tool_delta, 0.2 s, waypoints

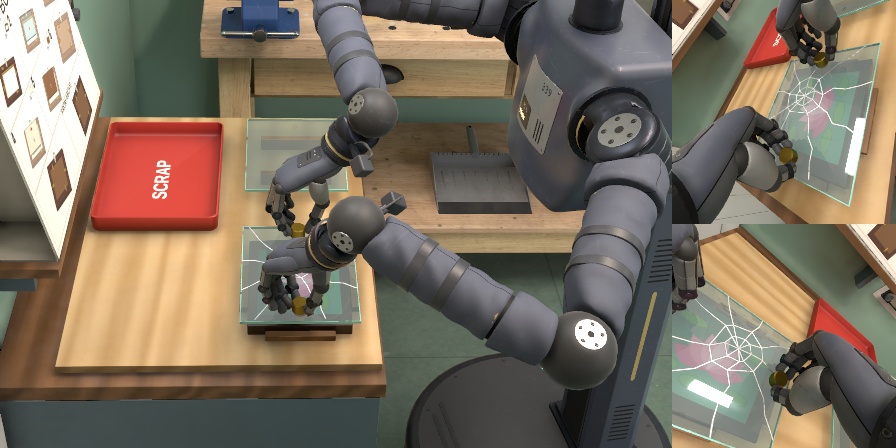R -24 1024 1382, 0 100 0, -100 0 -2, 15, tips 15 32 124, 21 64 125, 4 61 124, -12 59 122, -28 60 109. L -15 1025 1205, 0 100 0, 75 0 -67, 16, tips 14 -32 124, 21 -63 125, 4 -62 125, -13 -58 122, -28 -60 109. Base. Camera 1092, 2 59 81, 100 -3 0

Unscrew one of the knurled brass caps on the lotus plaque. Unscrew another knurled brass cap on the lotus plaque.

R500501500501500404486t502521492i499487495m500496499r500500500l500500500 L501499498500500406485t504483495i500511497m500506498r500501500l500501500 B500500500
